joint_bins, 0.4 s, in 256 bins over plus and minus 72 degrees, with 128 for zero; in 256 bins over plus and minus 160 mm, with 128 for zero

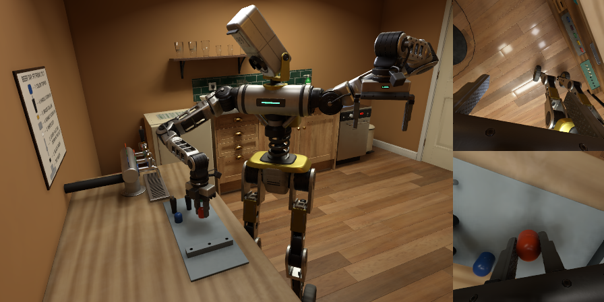R joints 54 46 -78 107 -118 83 72, 393 -187 58, 0 0 -100, 22 98 0, 31. L joints 1 118 19 108 123 -98 26, 331 374 423, 0 0 -100, 0 -100 0, 110. Torso joints 480. Base. Camera 1198 307 641, -85 -40 -34, -41 91 -5

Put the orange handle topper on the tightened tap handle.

134 163 135 155 145 131 90 48 128 128 128 128 128 128 128 255 128 128 128 128
